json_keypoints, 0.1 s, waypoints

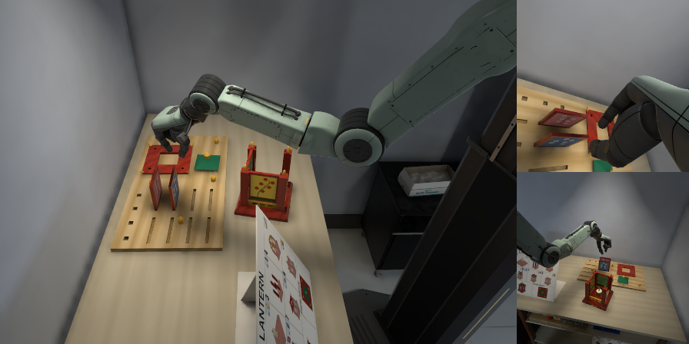R 617 -421 224, -7 -16 -98, 71 -70 6, 11, tips 20 35 148, 20 78 150, 8 52 90, -13 49 79. Base. Camera 648 402 846, -24 -71 -66, -96 29 3
{"arm": {"points": [625.8, -401.9, 341.9, 606.3, -410.6, 222.8, 628.3, -432.2, 224.8], "thumb": [19.7, 35.1, 148.4], "index": [20.4, 77.8, 150.5], "middle": [8.1, 52.2, 89.9], "ring": [-13.4, 48.7, 79.2]}, "base": [0.0, 0.0, 0.000]}

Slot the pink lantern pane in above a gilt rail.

{"arm": {"points": [650.5, -409.3, 341.6, 631.4, -424.9, 223.2, 656.8, -443.0, 225.5], "thumb": [19.8, 35.1, 148.2], "index": [20.7, 77.6, 149.8], "middle": [8.1, 52.7, 89.7], "ring": [-13.3, 48.8, 79.0]}, "base": [0.1, 0.0, -0.001]}
